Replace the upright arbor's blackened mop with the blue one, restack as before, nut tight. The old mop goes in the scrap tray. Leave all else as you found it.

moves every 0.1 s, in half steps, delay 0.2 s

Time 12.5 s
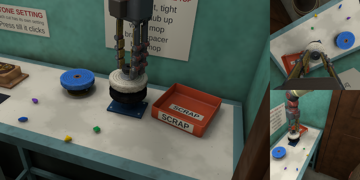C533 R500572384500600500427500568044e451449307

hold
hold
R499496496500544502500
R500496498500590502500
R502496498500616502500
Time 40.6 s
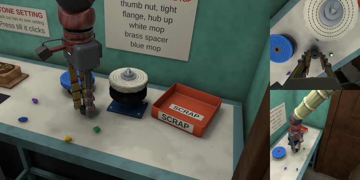C533 R472598376500600500561500420032e442451310

hold
R500498498500500500500
hold
hold
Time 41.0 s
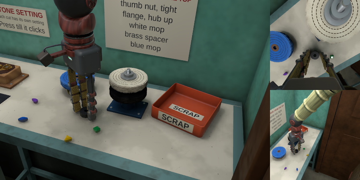C533 R472600376500600501564500423044e442453310

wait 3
R501488496500494500500
R501476496500488500500
R502456498500478500500
R500440498500468500540
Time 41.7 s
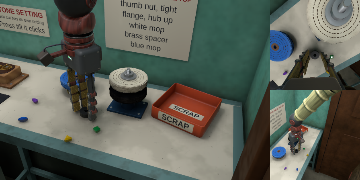C533 R472599376500600500566500425045e442452310

R504418499500462500540
R510404500500460500540
R525394506500460500540
R538394510500462500540
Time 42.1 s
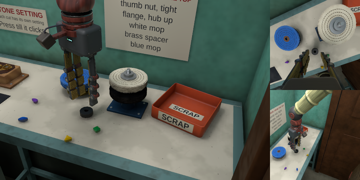C533 R473586376500600500581500442047e440446306

R559406517500462500540
R574422523500460500540
R583450525498460500540
R579480526500462498500
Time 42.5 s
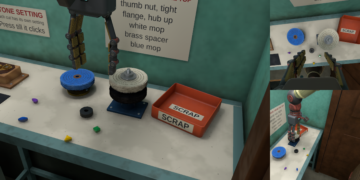C533 R482566379500600501594500466079e440439300

R564516520500462498500
R547540515500462498500
R530556507500462498500
R514556502502464498500
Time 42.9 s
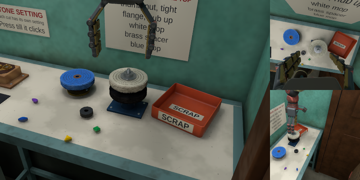C533 R497565384499600500600501493114e448444303

R504544497502472500500
R502526498502482500500
R502508498502492498500
hold
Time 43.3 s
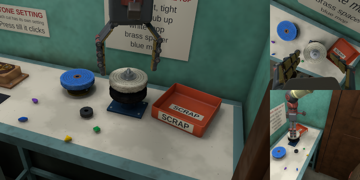C533 R499575385499600500599501516115e452451308

hold
R499498496
hold
R499502496
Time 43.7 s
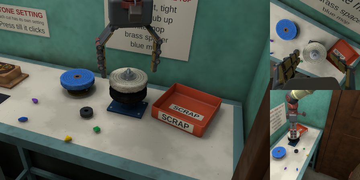C533 R500576385500600500598500518115e452451308

R499508496
R499516496
R500518498
R500514498500500502478
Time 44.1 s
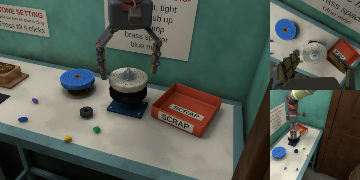C533 R499578385500600500598500518115e452452308

R500506498
hold
hold
hold
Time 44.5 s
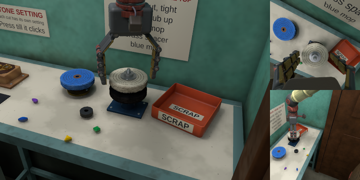C533 R499581385499600500598501518112e453454309

hold
hold
hold
R500498498500500500494
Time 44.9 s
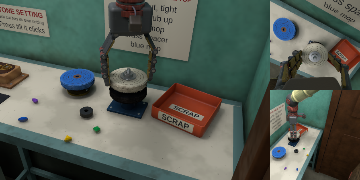C533 R499581385500600500598500518097e453454309

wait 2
R501492496
R501484496
R500470498
R499456496
R499444496
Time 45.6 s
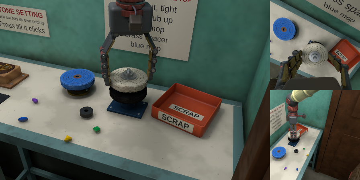C533 R499580385500600500598500518097e453453309

R501438494
R502442489
R507452481
R513472466
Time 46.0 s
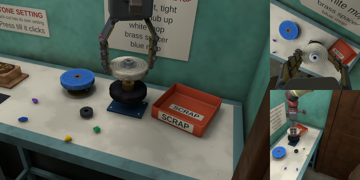C533 R499570385500600500598500518097e451449306

R520488450
R524508437
R525518431
R527528429
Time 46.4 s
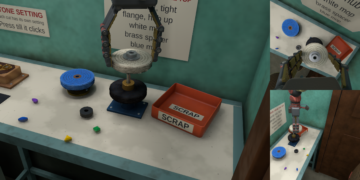C533 R502565379500600500598500518097e451444301

R525534431
R523540440
R518546449
R514552463500500498500
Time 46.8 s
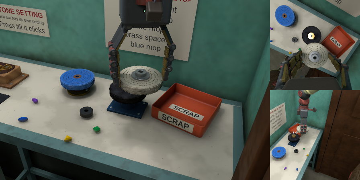C533 R507570366499600500598501518097e454442296

R510558472
R505560481
R504556487
R503556491
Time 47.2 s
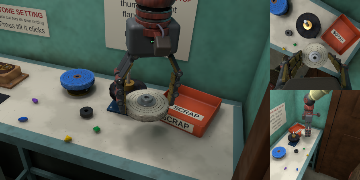C533 R510582358500600500598500518097e457446295

R501552494
R499546496
R499540496
R500526498
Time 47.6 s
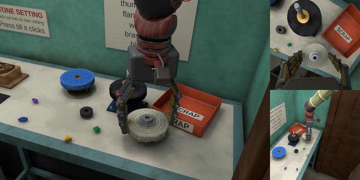C533 R511594356500600500598500518097e461452298

R500516498500500500517
R500506498
hold
hold
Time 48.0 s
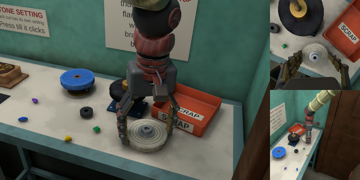C533 R511601356500600500598500518097e463456300

R500500498
Re508500511
hold
hold
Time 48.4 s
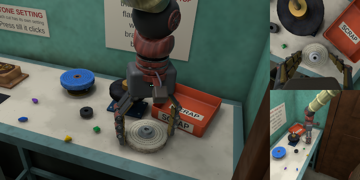C533 R511602356500600500598500518111e463456300

hold
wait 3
R498496498
hold
hold
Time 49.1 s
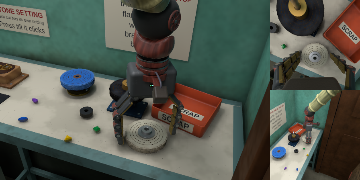C533 R511602356500600500598500518114e463456301

hold
R500488498
R500476500
R498456502
R493442509
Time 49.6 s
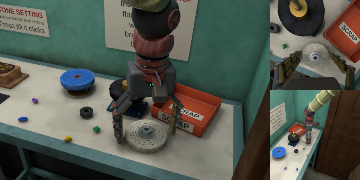C533 R511601356500600500598500518114e463455301

R485432535
R475434559
R467444584
R462458593
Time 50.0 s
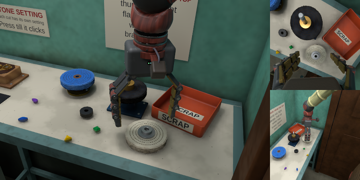C533 R509590361500600500598500518114e460450299

R462476591
R468490578
R478510552
R488526528
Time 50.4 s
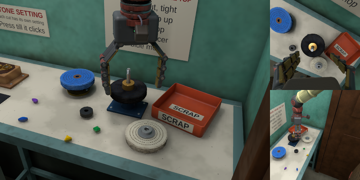C533 R502583379500600499598500518114e455452306

R495530509
R498522500502500502478
R499510496
R501504496502500500500
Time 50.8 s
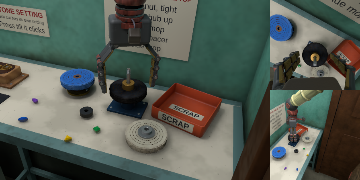C533 R499588386500600499598500518114e454457312

hold
hold
hold
hold
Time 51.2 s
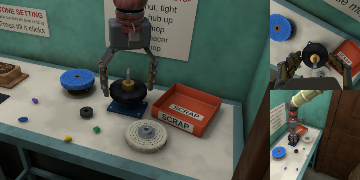C533 R499589385500600500598500518101e454458312

hold
R499496496500500500493
R499496496500500500504
hold
hold
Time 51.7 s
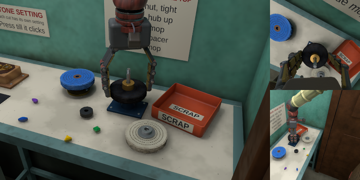C533 R499589385500600500598500518097e454458312

R499490496
R499480496
R499462496
R499446496
R499436496
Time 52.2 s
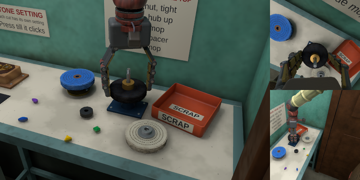C533 R499588385500600500598500518097e454457311

R499434496
R499434496
R501436496
R509442494
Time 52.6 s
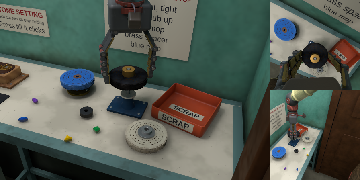C533 R499577385500600500598500518097e452451308

R523452494
R548470494
R570494493
R588514490
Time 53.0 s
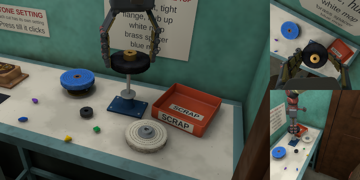C533 R501566385500600500598500518097e451447305

R597526489
R601534488
R597542487
R589552488
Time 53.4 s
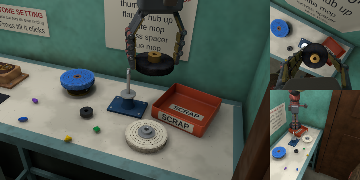C533 R517569384499600500598501518097e461454307

R577560490
R556564493
R536560494
R516548497
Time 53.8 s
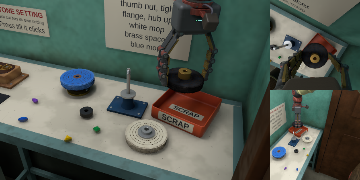C533 R536579382499600500598501518097e472467309

R504538497
R498530498
R498528498
R498528498
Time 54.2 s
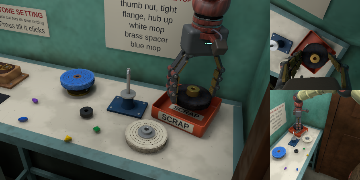C533 R541591381500600500598500518097e476476311

R498528498
R498522498
R500516498502498500510
R497508496
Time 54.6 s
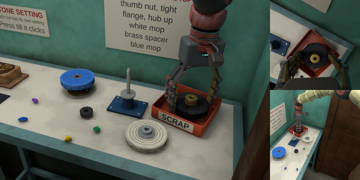C533 R541598381500600500598500518097e477480312

R497504496500500500500
hold
hold
hold
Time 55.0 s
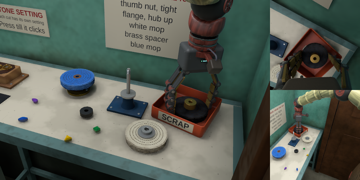C533 R541601381500600500598500519098e478481312

hold
hold
hold
R500488498
R500476498
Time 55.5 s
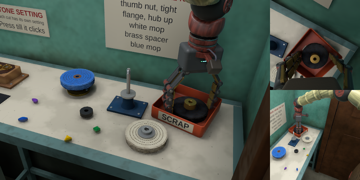C533 R541601381500600500598500519108e478481312

R500456498
R497438496500500500507
R490414500
R478402503
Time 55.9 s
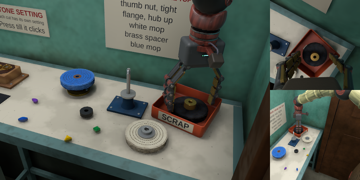C533 R541596381500600500598500519107e477479312

R455402511
R432412519
R409436525
R397458529
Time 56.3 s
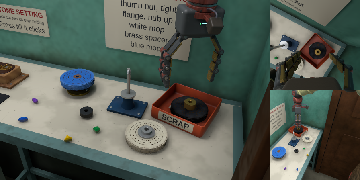C533 R535577383500600501598500519110e472468309

R389482530
R388492534
R388504532
R389510530
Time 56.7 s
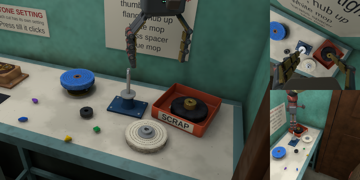C533 R514570390501600500598499519114e461457310

R391516529
R392520531
R391528529
R393530529
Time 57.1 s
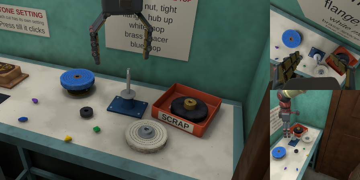C533 R492573397501600500598499518114e449454313

R399532528
R407538525
R428540520
R449540512
